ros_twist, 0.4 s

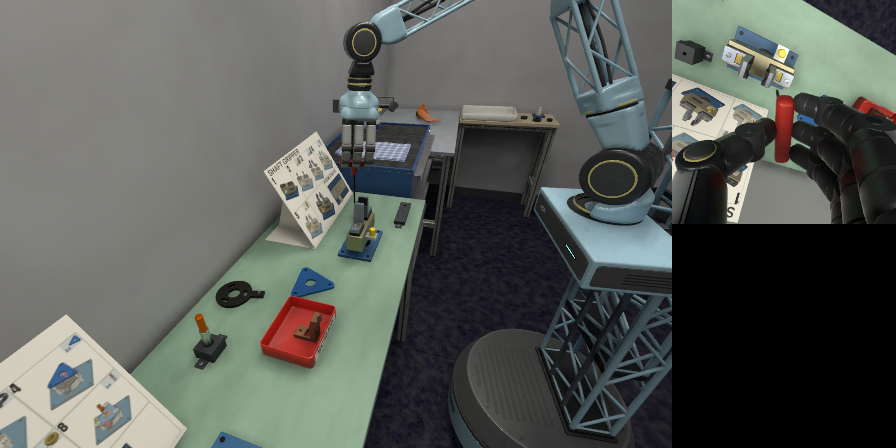R 704 12 1183, 5 7 -100, -24 97 6, 12, tips 0 -19 175, 30 17 178, 0 17 178, -30 17 178. Camera 573 858 1511, 19 -82 -53, -98 -20 -4

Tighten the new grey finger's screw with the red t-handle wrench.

twist: {linear: {x: 0.000, y: 0.035, z: -0.096}, angular: {x: 0.02, y: 0.01, z: 1.46}}
gripper: {position: 0.000}
thumb: {thumb_x: 0.000, thumb_y: 0.000, thumb_z: 0.000}
index: {index_x: 0.000, index_y: 0.000, index_z: 0.000}
middle: {middle_x: 0.000, middle_y: 0.000, middle_z: 0.000}
ring: {ring_x: 0.000, ring_y: 0.000, ring_z: 0.000}
